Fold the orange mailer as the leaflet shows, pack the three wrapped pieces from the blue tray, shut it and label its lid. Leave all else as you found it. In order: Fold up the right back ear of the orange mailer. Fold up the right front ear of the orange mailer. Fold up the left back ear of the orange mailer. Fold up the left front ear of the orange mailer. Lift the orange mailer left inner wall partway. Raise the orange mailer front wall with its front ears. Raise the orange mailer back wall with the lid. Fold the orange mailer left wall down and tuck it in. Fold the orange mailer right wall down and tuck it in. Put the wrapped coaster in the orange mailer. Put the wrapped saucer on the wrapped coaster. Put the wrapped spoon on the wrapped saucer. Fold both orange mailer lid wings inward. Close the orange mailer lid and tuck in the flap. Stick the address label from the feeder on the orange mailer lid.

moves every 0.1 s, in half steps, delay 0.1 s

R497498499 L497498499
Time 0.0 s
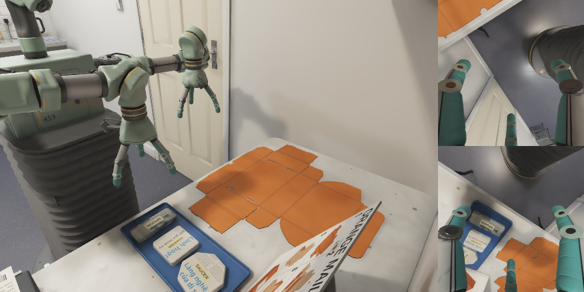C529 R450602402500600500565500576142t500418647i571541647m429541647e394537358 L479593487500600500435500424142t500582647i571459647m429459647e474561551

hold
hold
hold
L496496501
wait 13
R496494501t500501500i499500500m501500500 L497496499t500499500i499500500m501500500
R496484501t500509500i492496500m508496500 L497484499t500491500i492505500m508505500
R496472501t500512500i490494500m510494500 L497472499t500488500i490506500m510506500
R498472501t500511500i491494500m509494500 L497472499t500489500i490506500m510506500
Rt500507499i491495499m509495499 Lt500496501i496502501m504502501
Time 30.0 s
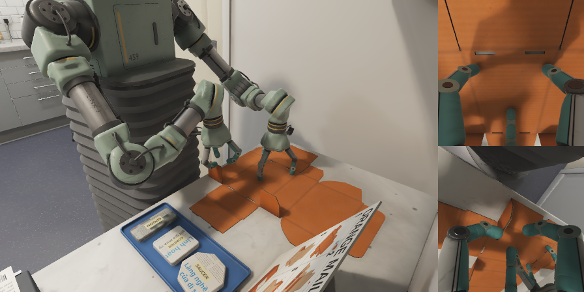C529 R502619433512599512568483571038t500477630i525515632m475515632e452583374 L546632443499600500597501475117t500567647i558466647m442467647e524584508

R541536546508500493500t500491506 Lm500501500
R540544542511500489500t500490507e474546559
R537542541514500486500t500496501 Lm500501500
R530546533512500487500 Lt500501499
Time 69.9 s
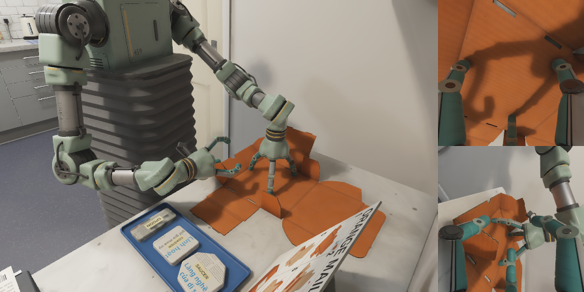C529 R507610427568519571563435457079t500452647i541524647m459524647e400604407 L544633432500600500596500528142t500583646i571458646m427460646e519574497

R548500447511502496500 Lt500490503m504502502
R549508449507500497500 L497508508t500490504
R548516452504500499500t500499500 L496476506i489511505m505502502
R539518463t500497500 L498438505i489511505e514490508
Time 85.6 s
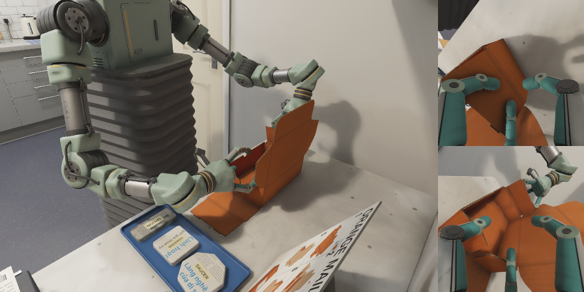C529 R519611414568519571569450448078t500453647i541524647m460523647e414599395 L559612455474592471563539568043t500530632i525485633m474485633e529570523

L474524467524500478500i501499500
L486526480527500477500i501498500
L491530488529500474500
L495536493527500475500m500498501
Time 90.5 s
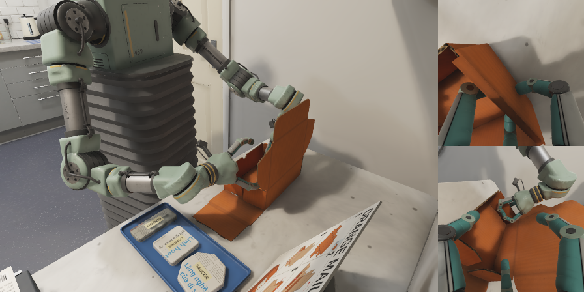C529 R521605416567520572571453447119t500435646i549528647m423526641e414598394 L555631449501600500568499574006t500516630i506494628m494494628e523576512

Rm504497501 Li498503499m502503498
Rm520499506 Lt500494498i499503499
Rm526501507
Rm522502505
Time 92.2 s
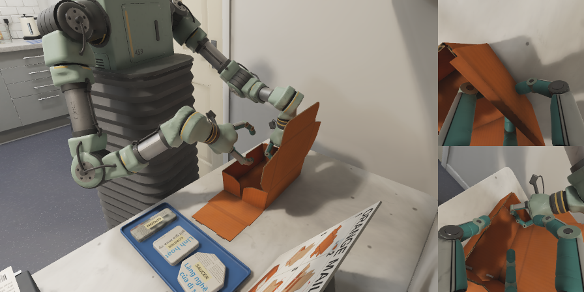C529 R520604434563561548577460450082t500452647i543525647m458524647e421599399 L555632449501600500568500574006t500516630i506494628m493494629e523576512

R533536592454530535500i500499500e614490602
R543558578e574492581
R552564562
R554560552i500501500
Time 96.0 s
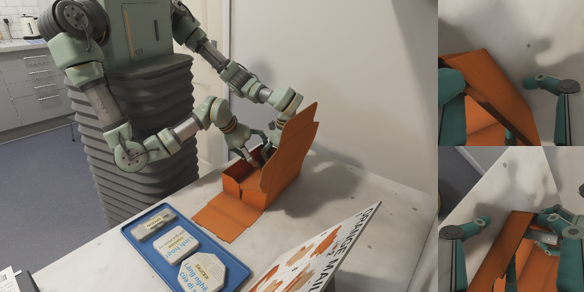C529 R531624454557580519574460447085t500453647i548530645m459524646e437600415 L555633450500600500568500574043t500530633i525485632m475485632e522576512

L500480500
Ri460472490 L502458499i501501500
L506428500
Ri461472490 L511410500
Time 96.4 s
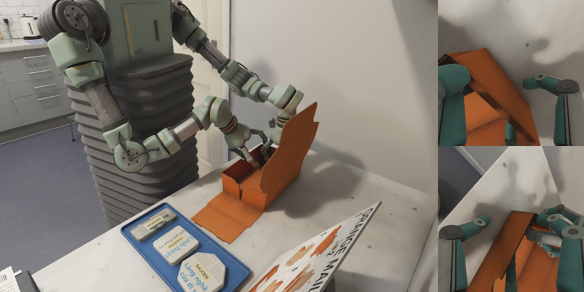C529 R531624453557580519574460446084t500453647i548530645m459524646e437600415 L555630450500600500568500574044t500530633i526484633m474485633e523576512

L517412504i501502500
Ri461472490 L521432511
L521466515
Ri461472490 L517496517i499506499m500501500
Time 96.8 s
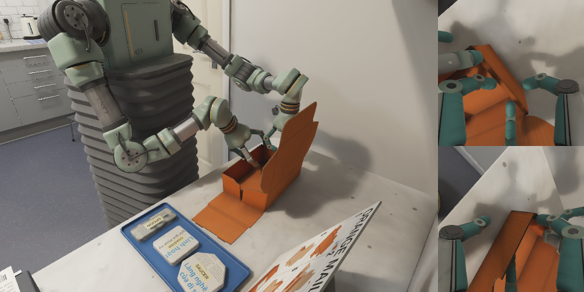C529 R531624453557580519574460446084t500453647i548529645m459524646e437600415 L557618450500600500568500574046t500530633i528481634m474485633e528570513

L511516511i498504499
Ri462472490 L503526503i498500499
L500530500
L498534501
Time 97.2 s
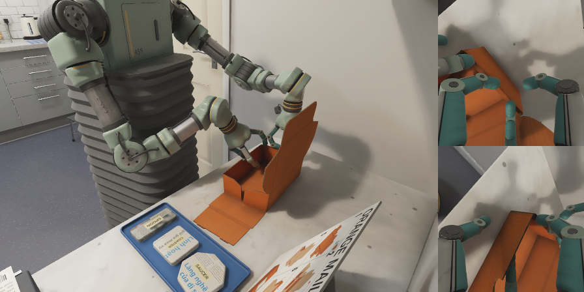C529 R531624453558580519574460446084t500453647i547528645m459524646e437600415 L559618451500600499568500573042t500530633i526487632m475485631e528570514

L499534503i499497501
Li499497503m498500504
Li499496504m497500505
Ri464471491 Lm496500506
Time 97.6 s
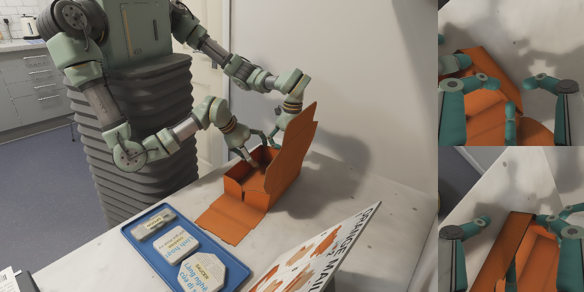C529 R531624453558580519574459446084t500453647i547529645m459524646e437599415 L560619451500600498568501573041t500530633i526488630m477485629e528570513

Li499495505
Li500494505m495500507
Li500493506m494500508
Ri465471491 Li500493506
Li500492506m493499508
Ri465470491 Lm492499508
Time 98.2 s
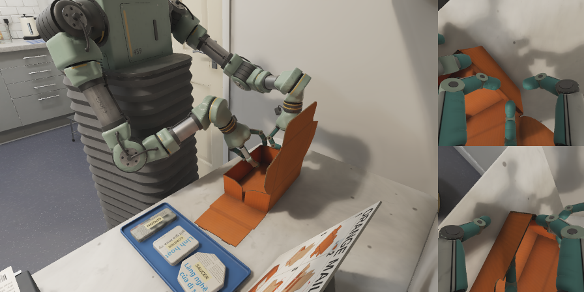C529 R531624453558580519574459446083t500453647i546528645m459524646e437599415 L560619451500600498568501573041t500530633i526488631m477485630e528570513

R496532495 Li500491506
R501522502i466470492 Lm491500509
R507510508 Li501491506m490500509
R512498515 Li501491505
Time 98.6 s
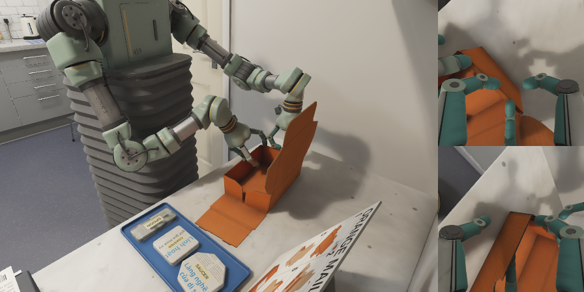C529 R531623453557580518574459446081t500453647i544527646m459524646e438599415 L560618451500600498568501573041t500530633i525487632m477485631e528570513

R513490516 Li501490505m489500508
R508480516i475474491 Lm488500508
R502476512 Lm487500508
R498480505i485481493 Li501490504m486501508
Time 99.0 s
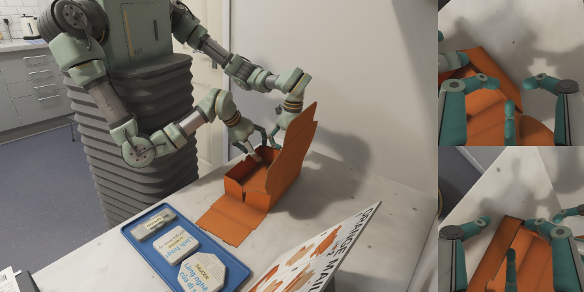C529 R534620456555582517575461446069t500453647i529515645m459524646e442598418 L560618451500600498569502573042t500530633i526486633m477484632e528570513

Ri491488495 Lm485501508
Ri505503502
Ri516515506 Li501490504m484502508
Ri519520506 Lm483502508
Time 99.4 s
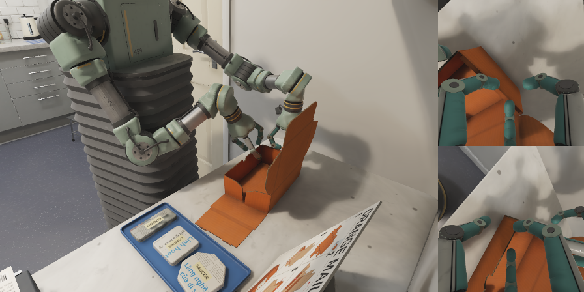C529 R533618456552584516576463447062t500453647i522503641m459524646e444597420 L560618451500600497569502573042t500530633i526486633m477484631e528570514

Ri516517504
Li502489504m482502508
Lm481502508
R501500497i502502500
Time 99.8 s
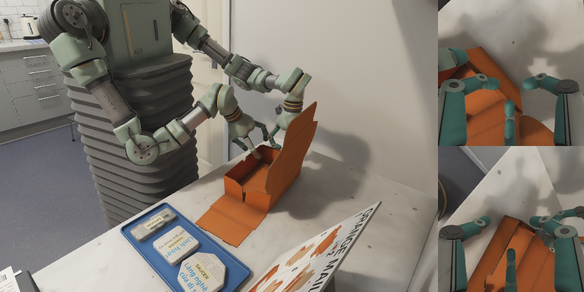C529 R533618456552584516576463447078t500453647i540523647m459524646e445597420 L560618451500600497569502572042t500530633i525486632m477484631e528570514

R503500497 Lm480503509
Lm479503509
hold
Lm478503509
Li503489505m477504509
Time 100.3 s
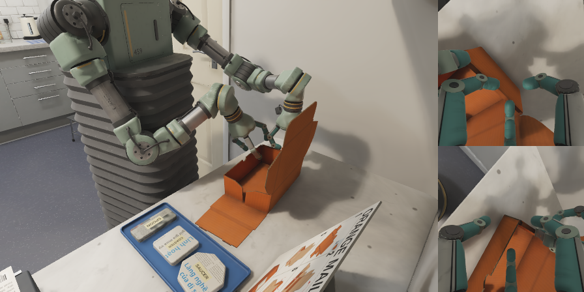C529 R533618456552584516576463447079t500453647i541523647m459524646e445597420 L560618451500600497569502572042t500530633i525486632m476484631e528570514

hold
R499500498t500502500i498499500m501499500 Li503488505m476504509
R484488487t500509494i491495492m509495493 L495522504e490512491
R461472470t500512490i490494489m510494490e477508474 L495508504i504488505
R439446448500498500500t500512488i489494488m511493488e472506460 L493490503i504488504m477504508
R423420429498494501500t500509494i498499500m502499500e474500444 L489472498m480502505
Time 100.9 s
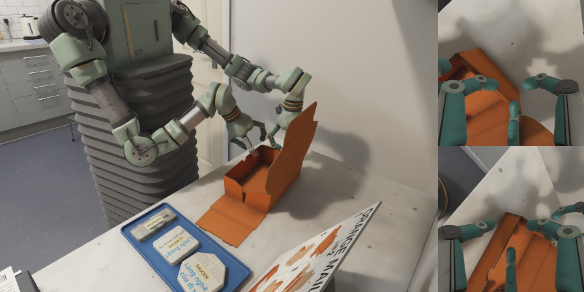C529 R531616454552584516576463447057t500463639i531518638m468518639e444598419 L560619452500600498569501573051t500530633i524480634m462490638e528570514

R416420406491474504500t500509498i489494497m512493497 L484434498i501496500m505498498
R411440386481452507500t500496503i497498497m503498497 L476408499i499498499m514498495
R414466372472430511500t500496500i500500496m500500495 L475404501i499500498m517497494
R418484365468418512500t500498497i502501498m498501498e465440342 L477414502i500507498m512498496
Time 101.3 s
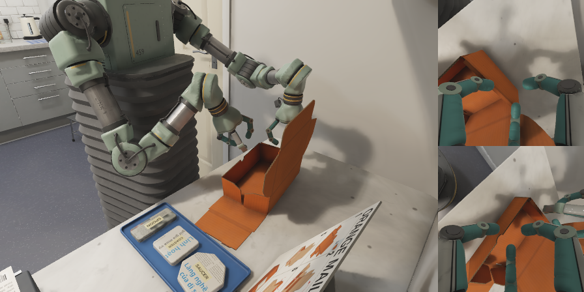C529 R519606440548586519584462460042t500468637i524514634m476514634e439597407 L558610452500600500568500573053t500529633i526475635m464488636e530567515

R424496358466412513500t500504496i500500498m500500498e459436355 L484440502t500501501i500509498m508497498
R427508355467410515500t500509497i488493493m513493493e452440375 L491464504m504498499
R430518353467412515500t500501500i501500500m500500499e450446397 Li499504499
R435530354467412515500t500500499i502501502m498501502e449456419 Lt500499499
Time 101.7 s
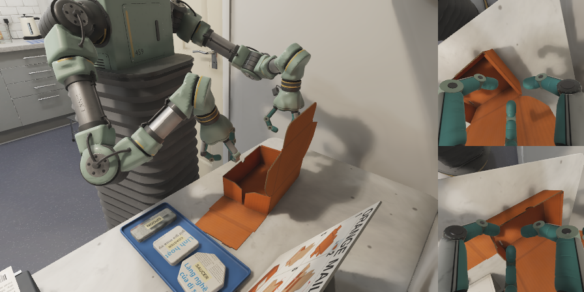C529 R506606418532592521593465508033t500473633i520512630m480512630e433588384 L556601452500600500568500573045t500531634i526484633m474485633e535560517

R441540353466414513500t500497500i506504503m494504503e454466441
R447548353468416512500t500499500i503502501e458478458
R454548370473426513500e467488474
R463542392476438511500
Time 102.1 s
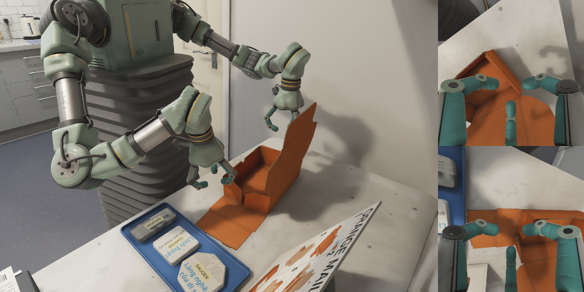C529 R497612396517597516581477553043t500470633i525515633m475515632e425582373 L556601452500600500568500573044t500530633i526485633m474485633e535560517

R474528428483458506500
R484516459489476504500
hold
hold
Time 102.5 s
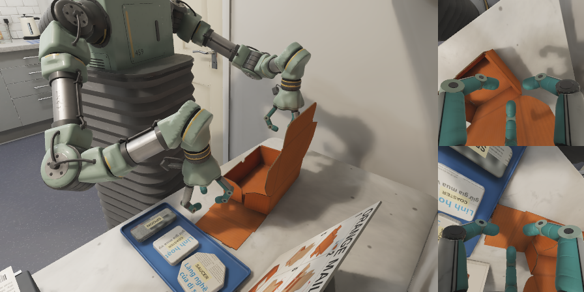C529 R493617384510599511568485572043t500470633i526515633m475515633e421581371 L556601452500600500568500574044t500530633i526485633m474485633e535560517

hold
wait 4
R498496505 L497494503
L496494506
R498496505
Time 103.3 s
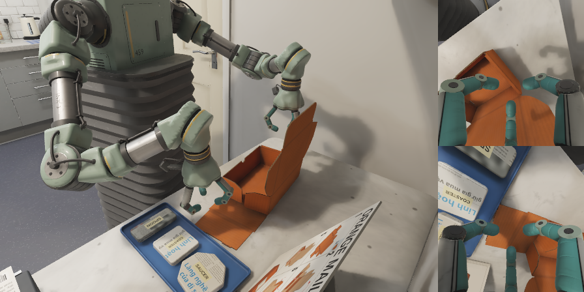C529 R493617383509599510567486573043t500470633i526515633m475515633e421581371 L556601452500600500568500574044t500530633i526485633m474485633e535560517

hold
R499496503
hold
hold
Rt500497501i504502503m495502503 L493500494500488500500t500504502i504498503m496498503
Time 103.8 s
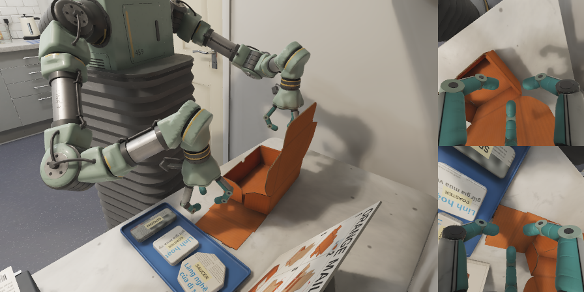C529 R493617384509599510567486573043t500470633i526515633m475515633e421581371 L556600452500600500568500574044t500530633i526485633m474485633e536559518

Rt500493507i512507513m488506513 L488502485500474500500t500507508i512493513m489493513
Rt500480513i516509512m484509512 L483504479500464500500t500520513i516491512m484491512
Rt500476511i521512509m479512509 L480506476500458500500t500524510i521488508m479488508e493504477
Rt500478506i516510503m483510503 L480506476500456500500t500527505i521488503m479488503
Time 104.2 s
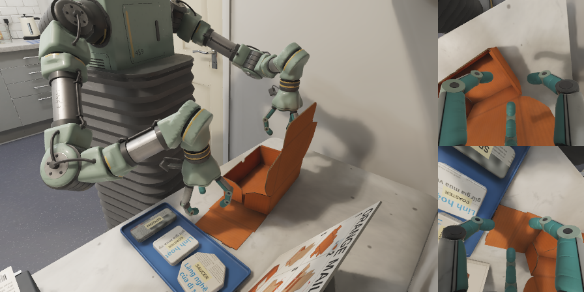C529 R493617384509599510567486573074t500456643i540523645m461523645e421581371 L554601450500600500558500581074t500544644i539477645m461477645e536559516

Ri511506501 L477506474500456500500
L477506474500456500500t500510500
L480506476499456498500
Rt500499500 L480506476499456498500
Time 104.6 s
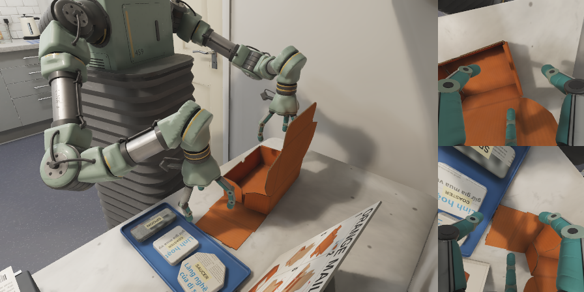C529 R493617384509599510567486573106t500439647i553530647m447531646e421581371 L551603446500600501538500593116t500566647i557467647m443467647e535559513

L480506476500456500500
L479506474498456501500
L480506476498454501500e492504473
L480506476500454500500
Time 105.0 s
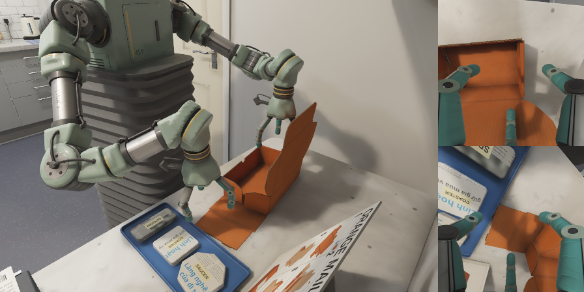C529 R493617384509599510567486573107t500439647i553530647m447531646e421581371 L548604442500600500515500599117t500567647i558467647m443467647e535558510

R499496503 L480506476500456500500
R503494507 L480506476500456500500
R505490513498500501500 L480506476499456498500
R508486516496500501500 L480508476500456500500
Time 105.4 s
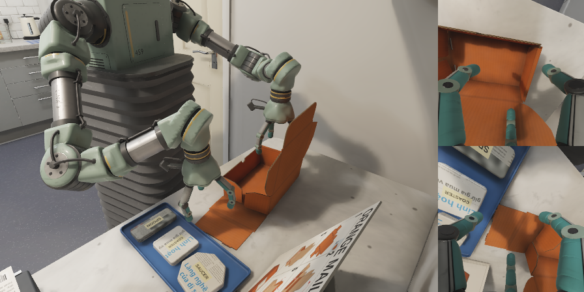C529 R493617384509599510567486573107t500438647i553530647m447531646e421581371 L545605438500600501491499600117t500567647i558467647m443467647e534558507

R511484517 L480510476500456500500
R512484519497500503500 L481522477500458500500
R512484519497500503500 L481536479498462501500
R512484519497502503500 L486558486497472499500e471540481
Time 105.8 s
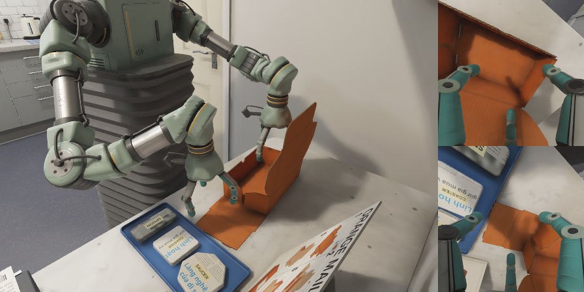C529 R495615386508599509567488573107t500438647i553530647m447531646e424580370 L543608434500600501468499595117t500567647i558467647m443467647e533558503

R512484519497502503500 L491572493e465550486
R512484519497500503500 L495582498500492500500e461554489
R512484519497500503500 L496586501
R512484519497500503500 L497584503
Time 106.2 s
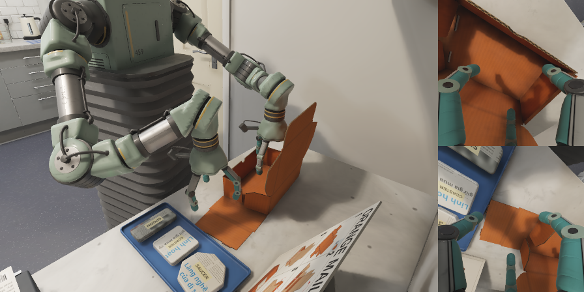C529 R496613389506600507568491573107t500438647i553530647m447531646e428577369 L541619432500600500459500591117t500567647i558467647m443467647e528565501

R512482519496500501500 L499576503
R512484521494500502500 L499558503
R512484521 L499542503
R512484521497500503500e530476495 L499524503
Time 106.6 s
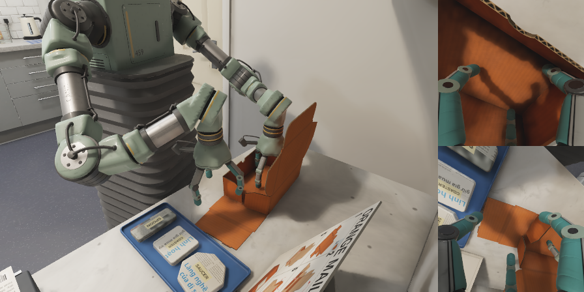C529 R498611391505600505568493573107t500438647i553530647m447531646e432575368 L541631432499600501459499591117t500567647i558467647m443467647e524571500

R512484519497502503500e531472492 L500512504
R512484519497502503500 L500506511500504500500
R511484517497502503500 L503506520500508500500
R512484519497500503500 L507506529502512499500
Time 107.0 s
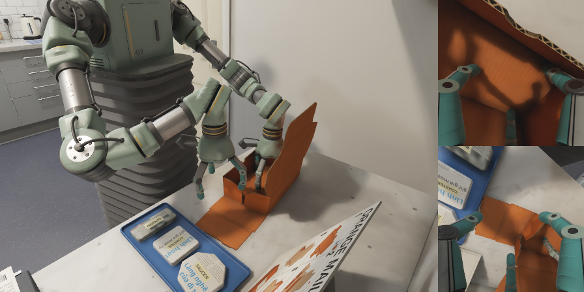C529 R500609394503600503569496572107t500438647i553530647m447531646e436571367 L541632432500600499460501591118t500567647i558466647m442467647e523572500

R512484519497500503500 L509506539502514499500m499500500
R512484519497500503500 L511506545503516501500
R512486519497500503500 L511506545501518502500
R511486517497502503500 L509510539500516500500i498503501
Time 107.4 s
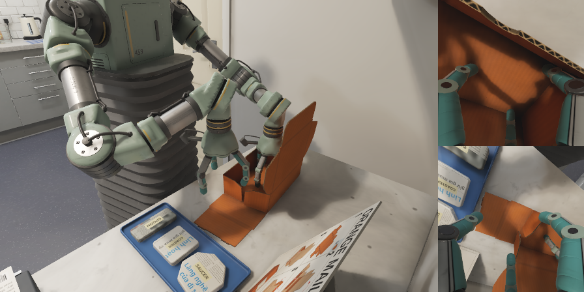C529 R502607396502600502569498572107t500438647i553530647m447531646e440568367 L543632437500600500466500594120t500567647i560465646m442466646e524572504

R511486517 L505514530i497503501
L504514522i497503501
R504492509498500501500 Lm500502501
Li496503501
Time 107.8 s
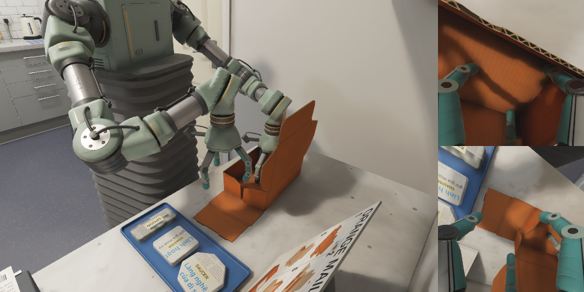C529 R503606399500600501569499572107t500438647i553530647m447531646e444566367 L544632440500600500472500596121t500568646i560466646m441465646e525572508

Lt500498500i495503501m501502501
R501498502 Lm503503501
Lt500491502i489506502m511506502
Lt500485502i481510502m519511502
Lt500481501i477513501m523513501
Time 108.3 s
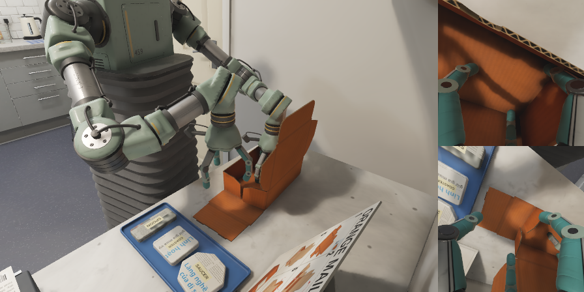C529 R504606399500600500569500572107t500438647i553530647m447531646e444565367 L544632440500600499472501596122t500569646i560466646m440466646e525572508

L497512508
L497504510t500493500i490505500m509505500
L501498513t500501501i499500501m500500501
L506494517t500505501i504497501m495498501
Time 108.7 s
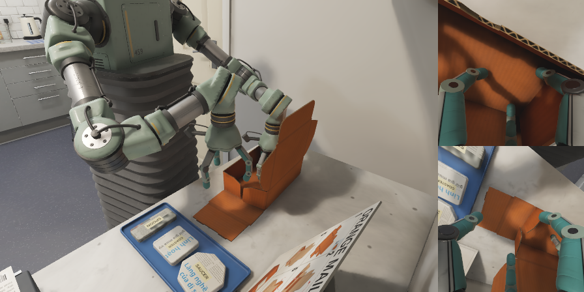C529 R504606399500600500569500572107t500438647i553530647m447531646e444565367 L544632440501600499472501596090t500555647i545474647m455474647e525572509

L515492522t500506500i506497500m493497500
L520494524t500502499i506497499m492497499
L522494524t500507499i511494499m488493498
L519494521t500507499i508495499m492495499
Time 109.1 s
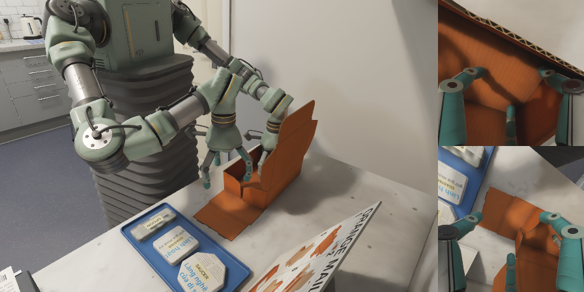C529 R504606399500600500569500572107t500438647i553530647m447531646e444565367 L546631443500600500472500596101t500560647i550471647m450471648e526572511

hold
Li501499500
hold
hold
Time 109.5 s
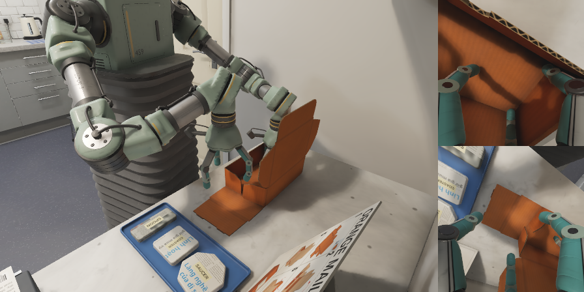C529 R504606399500600500569500572107t500438647i553530647m447531646e444565367 L549631445500600500472500596117t500567647i558466647m442467647e527571513

hold
L503498503
L507498506
L508502505
L507506506
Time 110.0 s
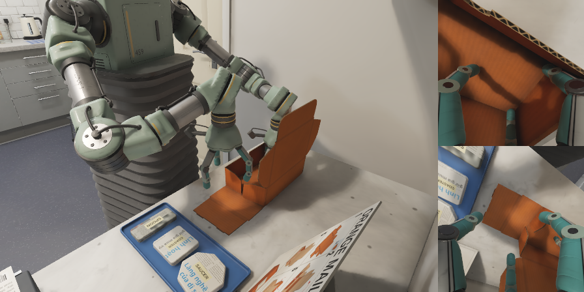C529 R504606399500600500569500572107t500438647i553530647m447531646e444565367 L550631445500600500472500596118t500567646i558466647m442466647e527571513

L503514503
L499518503
L499518503
L497516503
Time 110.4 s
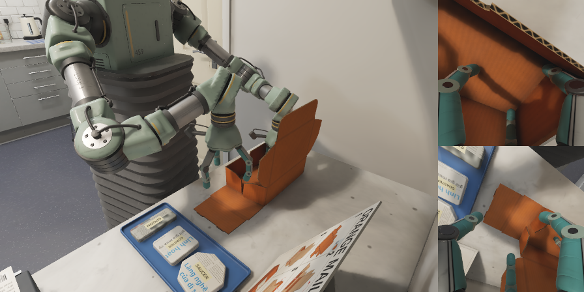C529 R504606399500600500569500572107t500438647i553530647m447531646e444565367 L550632446500600499472501596118t500567646i558467647m442467647e527571513

hold
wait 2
Lt500499501
R500500500
hold
